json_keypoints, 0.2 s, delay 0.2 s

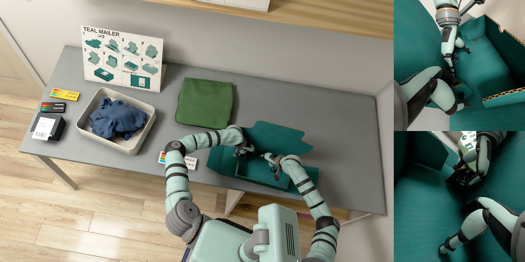R 537 -10 10, 0 -1 -100, 52 86 -1, 63, tips 13 -11 103, 14 91 103, 5 37 63. L 518 98 32, -23 -2 -97, -53 84 11, 0, tips 13 -28 91, 17 -39 90, 5 -39 54. Base. Camera -124 168 1496, 41 13 -90, 39 -92 5
{"right": {"points": [537.2, -9.0, 129.8, 515.4, -44.9, 10.1, 558.1, 25.7, 9.6], "thumb": [12.9, -11.2, 103.0], "index": [13.6, 91.0, 103.0], "middle": [5.0, 36.9, 62.7]}, "left": {"points": [545.0, 99.8, 148.8, 512.4, 106.0, 33.0, 523.0, 89.1, 30.9], "thumb": [12.6, -27.9, 90.9], "index": [16.6, -39.2, 90.1], "middle": [5.2, -39.4, 54.4]}, "base": [0.0, 0.0, 0.000]}

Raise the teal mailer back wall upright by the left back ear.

{"right": {"points": [538.7, -11.1, 119.9, 520.6, -40.3, 0.1, 556.2, 17.4, -0.2], "thumb": [13.6, 1.0, 105.9], "index": [9.0, 93.0, 101.1], "middle": [5.7, 36.8, 62.2]}, "left": {"points": [559.0, 99.5, 140.4, 512.8, 103.5, 29.3, 523.7, 87.1, 26.0], "thumb": [18.5, -47.0, 79.8], "index": [19.7, -27.0, 80.1], "middle": [5.1, -39.0, 54.2]}, "base": [0.1, 0.0, 0.000]}
